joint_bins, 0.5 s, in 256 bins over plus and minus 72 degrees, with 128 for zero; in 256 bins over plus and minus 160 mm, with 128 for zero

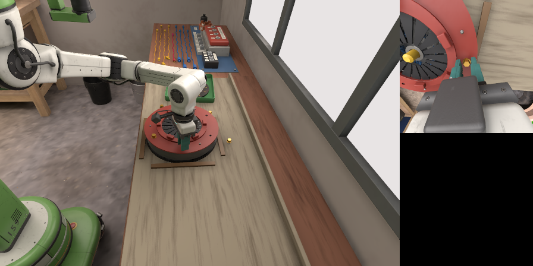R joints -76 63 89 110 -65 -99 -55, 710 118 114, 0 0 -100, 40 -92 0, 23. Torso joints 544. Base. Camera 734 -451 696, 4 73 -68, 100 0 6

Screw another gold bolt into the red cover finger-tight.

128 128 128 128 128 128 25 62 129 128 128 128
